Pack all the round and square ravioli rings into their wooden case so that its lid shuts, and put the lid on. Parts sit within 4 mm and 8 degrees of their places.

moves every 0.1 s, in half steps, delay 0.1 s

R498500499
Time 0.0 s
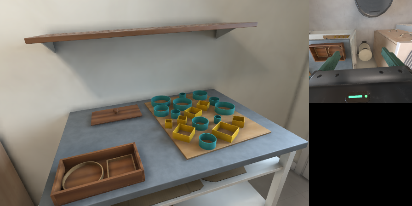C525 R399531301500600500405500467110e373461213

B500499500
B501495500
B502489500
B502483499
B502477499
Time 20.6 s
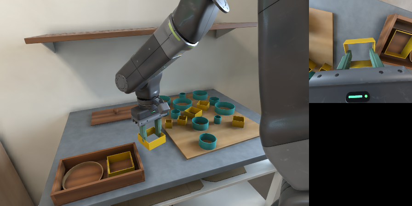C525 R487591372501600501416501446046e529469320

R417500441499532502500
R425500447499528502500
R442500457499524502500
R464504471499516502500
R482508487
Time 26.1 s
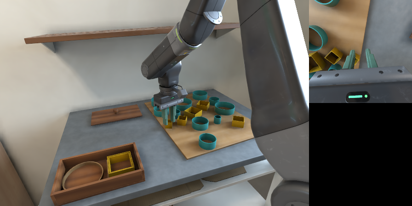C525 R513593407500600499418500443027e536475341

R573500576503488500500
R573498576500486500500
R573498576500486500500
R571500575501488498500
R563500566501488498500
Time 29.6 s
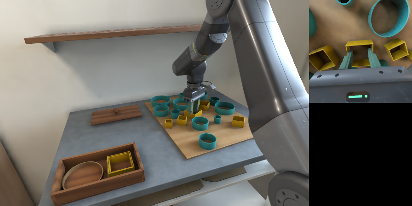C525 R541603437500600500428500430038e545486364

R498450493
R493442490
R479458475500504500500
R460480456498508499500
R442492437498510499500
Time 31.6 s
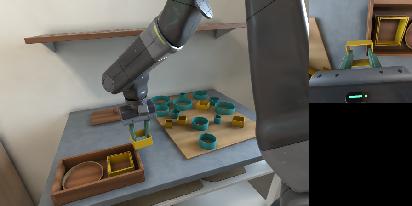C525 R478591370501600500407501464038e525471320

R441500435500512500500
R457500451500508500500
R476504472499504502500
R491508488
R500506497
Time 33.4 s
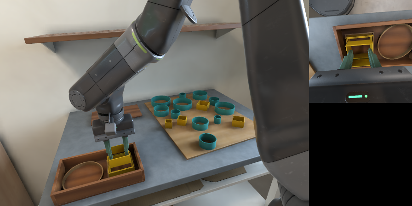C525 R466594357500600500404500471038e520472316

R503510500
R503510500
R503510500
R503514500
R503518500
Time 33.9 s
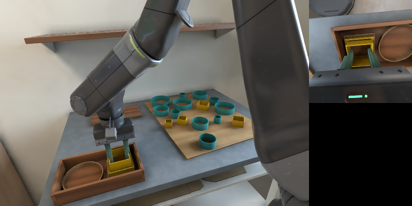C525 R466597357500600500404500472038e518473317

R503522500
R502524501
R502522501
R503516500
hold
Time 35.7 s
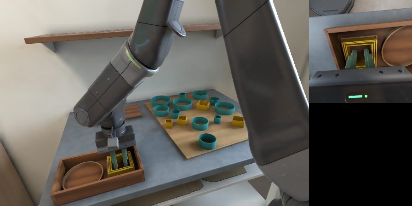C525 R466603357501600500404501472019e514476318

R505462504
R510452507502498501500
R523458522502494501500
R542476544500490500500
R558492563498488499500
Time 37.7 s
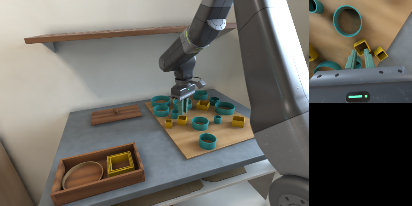C525 R530594426500600500432500427019e542479353

R573498576500482500500
R573500576501482498500
R573500576501484498500
R573498576500484500500
R563500569500484500500
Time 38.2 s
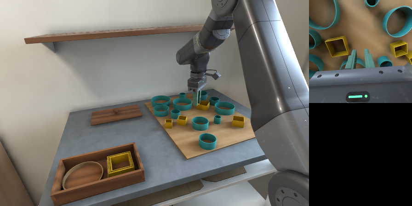C525 R550594447500600499444499417019e550488367

R550502554503488500500
R532506534503492500500
R517510515
R505510504
hold
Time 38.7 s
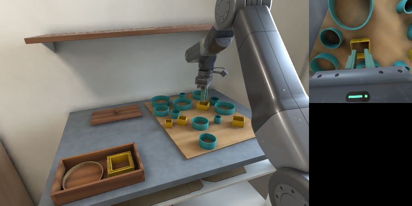C525 R558596456500600500450500413019e554494374

hold
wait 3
R497498498
R495498496
hold
R500498497
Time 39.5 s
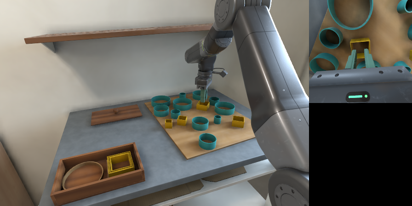C525 R558596456500600500450500413019e553494374

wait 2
R501506498
R501516498
R500524497
R500526497
R500524497
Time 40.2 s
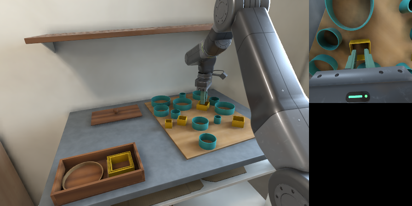C525 R558600456500600500450500413019e553496375

R501518498
hold
hold
R500498497
hold
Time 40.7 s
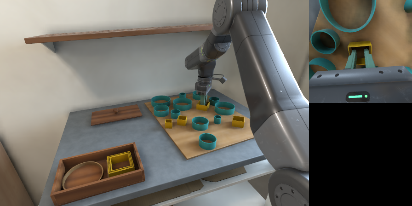C525 R558603456500600500450500413019e553497376

R500498497500500500514
hold
hold
hold
R498496499
R498484499
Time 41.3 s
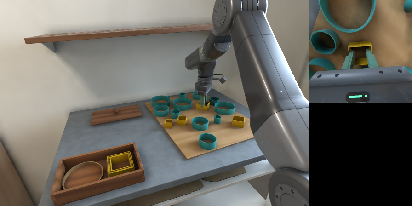C525 R558603456500600500450500413030e553497376

R500468497
R498450496
R493442490500502500500
R476458472500506500500
R457478454500510500500
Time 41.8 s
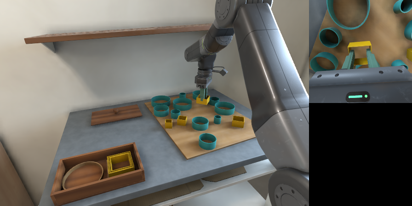C525 R556592453500600500448500415030e552491371

R440492436500512500500
R433496423500516500500
R429498418500518500500
R426498418500518500500
R426500418500518500500
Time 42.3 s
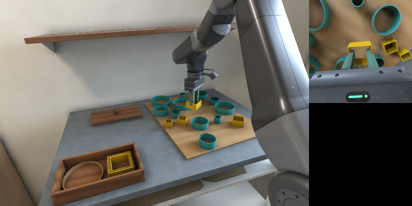C525 R537591434500600500436500423030e545481357

R428498419500516500500
R428498419499516502500
R426498418499518502500
R426500418500518500500
R429498418498516499500
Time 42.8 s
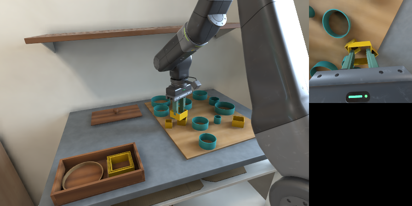C525 R517591412500600501424501435030e538475342

R428498419499516502500
R428498419499518502500
R429498418499518502500
R429498418499518502500
R428500419500518500500
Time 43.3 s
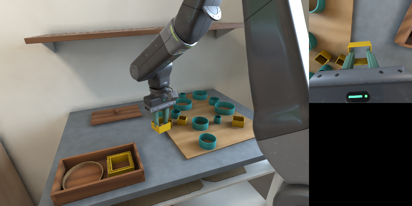C525 R497591390500600500414500448030e532471330

R428500419500516500500
R428498419499516502500
R429498421499518502500
R429498421499518502500
R431500422499516502500
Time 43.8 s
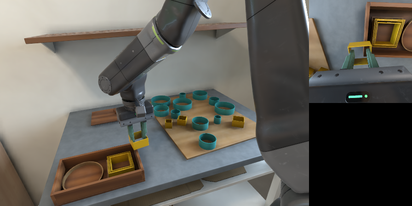C525 R477591369501600500407501463030e525471320

R441500432499514502500
R455500450499512502500
R474504471
R491508488
R500506497
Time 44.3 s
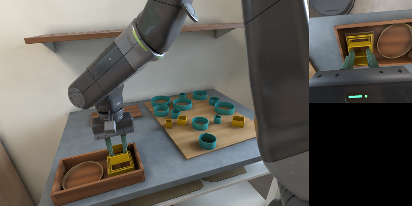C525 R466592357500600500404500471030e521472315

hold
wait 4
R504498501
hold
hold
hold
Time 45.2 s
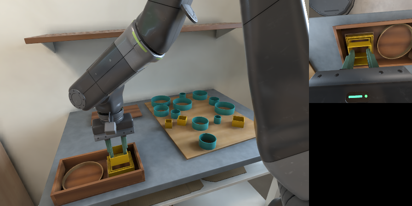C525 R466593357500600500404500471030e521472316

R503504500500502500500
R504508501
R503512500
R503512500
R503510500
R503510500
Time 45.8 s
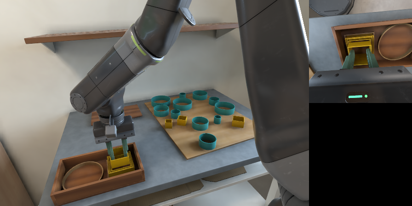C525 R466596357500600500404500472030e519473316

R503512500
R501516498
R503522500
R503526500
R503522500
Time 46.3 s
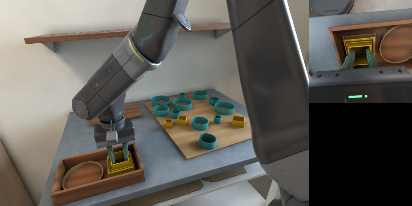C525 R466601357500600500404500472030e515475318

R501516498
hold
R503502500
hold
hold
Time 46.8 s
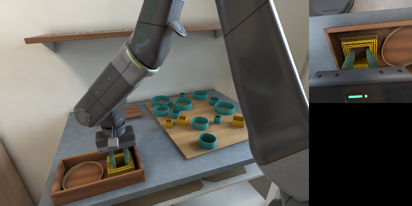C525 R466604357500600500404500472030e514476319

R503498500500500500490
R503498500500500500490
R503498500500500500490
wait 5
R501500498500500500478
hold
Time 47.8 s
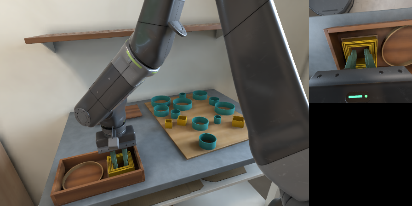C525 R466604357500600500404500472000e514476319

hold
hold
R502496501
R502482501
R504466501
R512454504500502500500
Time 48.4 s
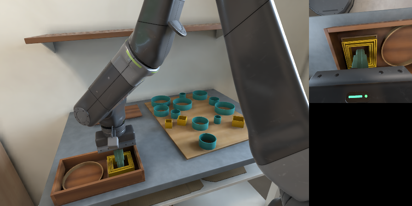C525 R466601357500600500404500472000e516474318

R523452509500504500500
R549470521500508500500
R577488534500512500500
R592496543500516500500
R599498548500518500500
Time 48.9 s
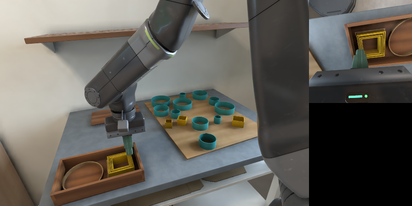C525 R479594363500600500402500479000e528469318

R603500549501518498500
R603500549501516498500
R603500549500518500500
R603498549500518500500
R603498549501518498500
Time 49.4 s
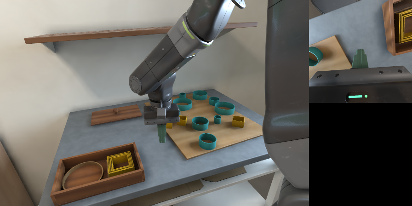C525 R507594376499600499400499496000e540467323

R602500547501516498500
R602500547501516498500
R603498549501518498500
R603498549501518498500
R603500549501518498500
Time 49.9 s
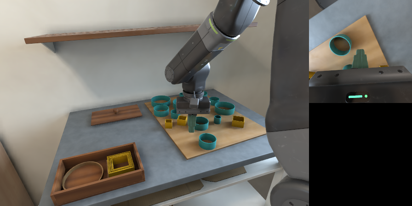C525 R534593389499600499401499512000e549467329

R603500549501518498500
R602500550501518498500
R602500550501516498500
R602500550500516497500
R603498549500518497500
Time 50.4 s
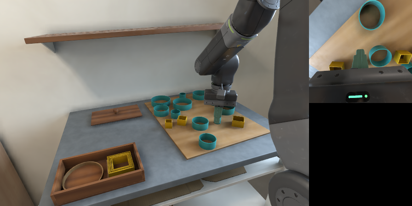C525 R562594402499600500404499528000e558469339

R600500546501518498500
R585500540501514498500
R563504532501510498500
R536508519501506498500
R515512506
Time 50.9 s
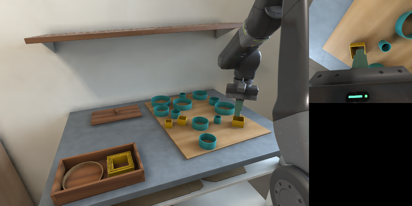C525 R584594413499600500409500541000e566473347

hold
hold
hold
R498500499
hold
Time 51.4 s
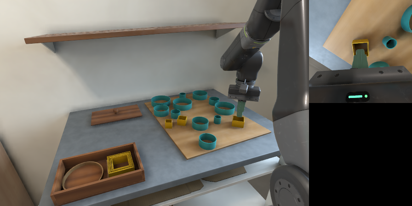C525 R585596413500600500409500541000e566474348

R498508499
R498516496
R498524496
R498524499
R498522499
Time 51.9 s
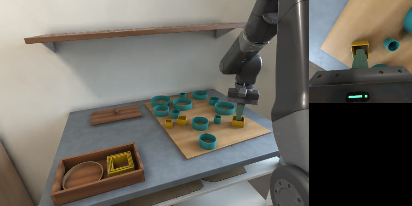C525 R585601413500600500409500541000e566476351

R500518497
R500510497
hold
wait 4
R498498496
hold
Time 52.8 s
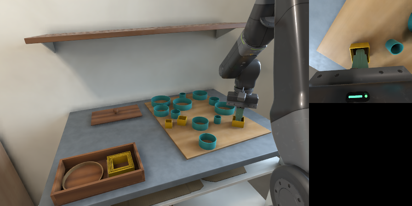C525 R585603413500600500409500541000e566477353

hold
hold
R500500497500502500525
hold
hold
R498498499
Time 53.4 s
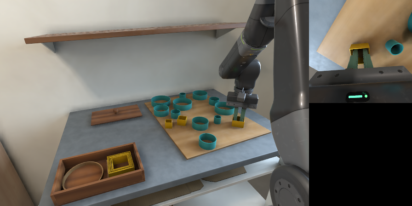C525 R585604413500600500409500542023e566477353

hold
hold
R500490497
R500476497
R500460497
R495444496500498500500
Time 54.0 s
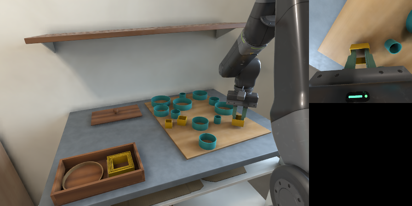C525 R585600413500600500409500542022e566475350

R481448489500496500500
R461468479500494500500
R438486469500490500500
R418494460500486500500
R406498453500484500500
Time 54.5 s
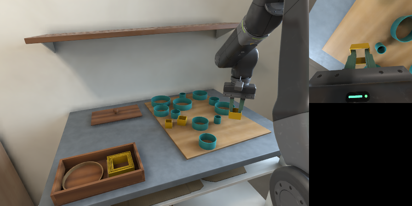C525 R574591408500600500407500536022e561470340

R404498452500482500500
R404500452500482500500
R406500453500484500500
R406500453499484502500
R403498453500482503500
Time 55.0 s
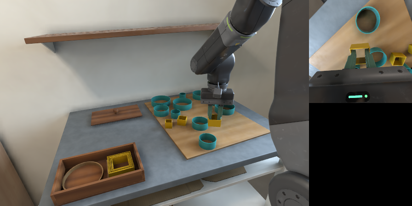C525 R548591395501600500402501521022e552467330

R403498453500482503500
R406498453499484502500
R406500453499484502500
R403500453499484502500
R403500453499484502500
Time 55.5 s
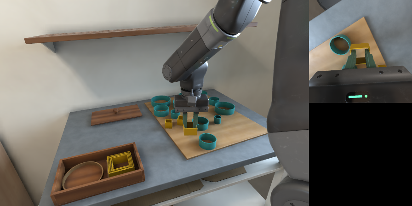C525 R522591383501600500400501505022e544466323

R404500454499482502500
R404500454500482500500
R403498453502484501500
R403500453500484503500
R404500454499484502500
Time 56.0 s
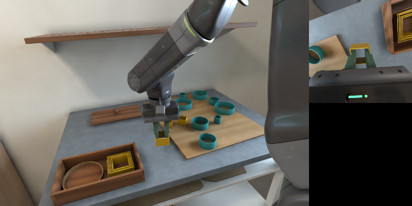C525 R495591371501600501401501489022e534467318

R404500454499482502500
R404498454499482502500
R415500460499484502500
R432500467499488502500
R454502478499492502500
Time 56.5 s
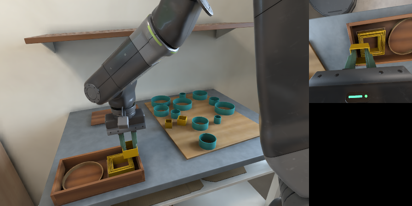C525 R471592359501600500403501474022e523471316

R478508489
R494508495
hold
hold
hold
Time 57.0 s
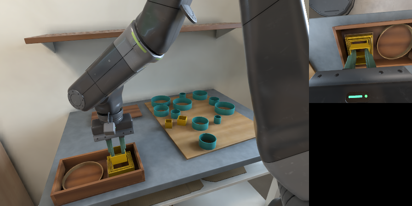C525 R466593357500600500404500471022e520472316

hold
hold
R503500502
R505500504
R504498501
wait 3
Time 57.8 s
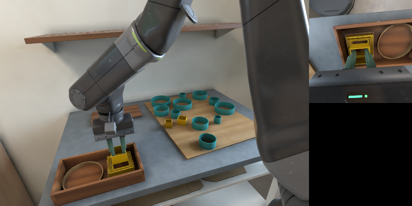C525 R466593357500600500404500472022e520472316

R503504500
R504510498
R503512500
R501512498
R503510500
R503510500
